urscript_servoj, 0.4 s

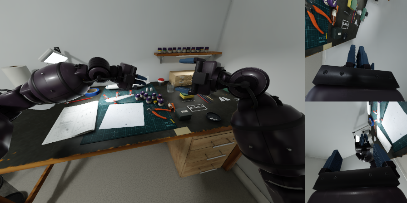R joints 95 18 -19 107 -119 60 92, 724 149 275, 22 97 -12, -23 -7 -97, 84. L joints 31 84 29 129 -111 40 114, 712 323 229, 81 -46 -37, 34 -14 93, 9. Torso joints 33. Camera 366 48 387, 72 46 -52, 54 -84 0
servoj([1.6603, 0.3213, -0.3265, 1.8700, -2.0743, 1.0427, 1.6118]) # right
rq_move(26) # right
servoj([0.5356, 1.4674, 0.4998, 2.2461, -1.9346, 0.6982, 1.9812]) # left
rq_move(231) # left
set_torso([0.033])

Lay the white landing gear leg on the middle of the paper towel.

servoj([1.6452, 0.3764, -0.2765, 1.8956, -2.0012, 1.0701, 1.5884]) # right
rq_move(1) # right
servoj([0.4088, 1.5244, 0.5887, 2.2398, -1.8786, 0.8365, 1.7534]) # left
rq_move(235) # left
